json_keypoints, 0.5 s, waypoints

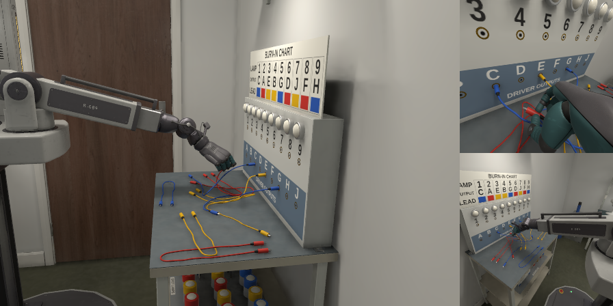R 726 -16 98, 42 32 -85, 60 -80 -1, 0, tips 18 38 104, 20 57 103, 7 32 70, -8 29 64, -17 31 56. Base. Camera 398 -1246 469, 26 94 -23, 97 -26 2
{"arm": {"points": [676.0, -54.2, 199.9, 720.3, -8.1, 97.9, 732.2, -24.1, 97.7], "thumb": [18.2, 38.3, 104.2], "index": [19.5, 56.8, 103.1], "middle": [7.0, 32.2, 69.7], "ring": [-7.6, 29.1, 64.2], "little": [-16.8, 30.8, 56.5]}, "base": [0.0, 0.0, 0.000]}

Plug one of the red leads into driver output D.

{"arm": {"points": [716.9, -41.1, 192.7, 783.3, -28.3, 93.0, 784.3, -48.8, 93.2], "thumb": [21.2, 58.0, 89.2], "index": [22.4, 41.5, 92.4], "middle": [6.9, 32.3, 70.3], "ring": [-8.2, 28.5, 63.8], "little": [-15.9, 30.9, 57.5]}, "base": [-0.1, -0.1, 0.000]}
